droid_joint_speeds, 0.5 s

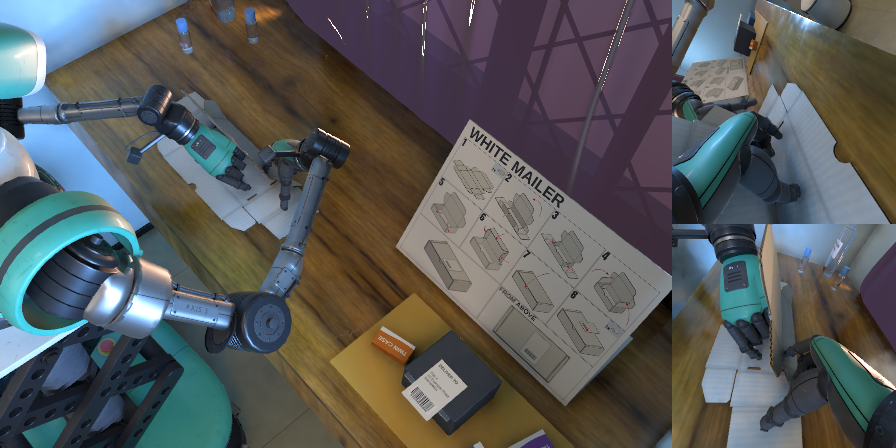R joints 44 30 -33 88 75 -84 -28, 490 -105 42, -31 8 -95, 42 91 -6, 65, tips 15 -8 124, 19 100 126, 6 44 75, -10 40 66, -22 39 59. L joints 31 30 -46 112 46 -60 -51, 453 -7 14, 44 -3 -90, 4 100 -1, 49, tips 9 -3 123, 12 -90 125, 6 -44 73, -9 -41 64, -21 -39 58. Torso joints 210. Base. Camera -27 -786 1185, 39 39 -84, 70 -71 0

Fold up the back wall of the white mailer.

[0.09, -0.04, 0.04, -0.13, -0.13, 0.16, 0.06, 0.79, 0.002, 0.066, 0.005, -0.009, -0.054, -0.001, 0.000, -0.001, -0.005, 0.000, 0.000, -0.004, 0.002, 0.000, -0.006, 0.01, -0.01, 0.00, 0.01, 0.00, -0.02, 0.01, 0.51, 0.000, 0.000, 0.000, 0.000, 0.000, 0.000, 0.000, 0.000, 0.000, 0.000, 0.000, 0.000, 0.000, 0.000, 0.000, 0.001, -0.001, 0.000, 0.001]
